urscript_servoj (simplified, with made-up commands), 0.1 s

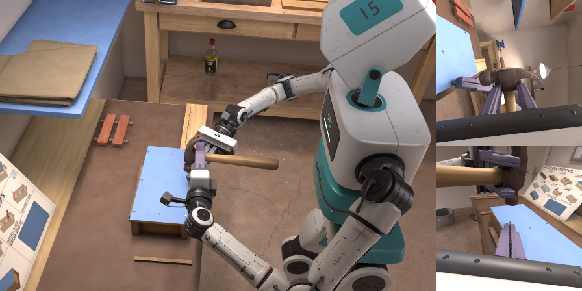R joints 33 44 -50 114 -113 29 -14, 507 -10 952, 48 81 -33, 86 -51 0, 2. L joints 38 33 -37 94 127 -55 19, 488 -6 1062, 4 -100 0, -1 0 100, 33. Torso joints 369. Base. Camera 469 995 1974, -2 -75 -66, -100 -2 6
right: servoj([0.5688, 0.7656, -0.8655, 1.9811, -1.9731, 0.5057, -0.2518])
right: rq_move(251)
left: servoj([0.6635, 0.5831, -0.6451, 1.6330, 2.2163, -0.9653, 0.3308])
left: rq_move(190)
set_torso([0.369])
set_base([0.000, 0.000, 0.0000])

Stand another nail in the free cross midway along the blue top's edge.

right: servoj([0.5708, 0.7646, -0.8695, 1.9765, -1.9778, 0.5207, -0.2454])
right: rq_move(247)
left: servoj([0.6654, 0.5841, -0.6452, 1.6353, 2.2170, -0.9641, 0.3334])
left: rq_move(254)
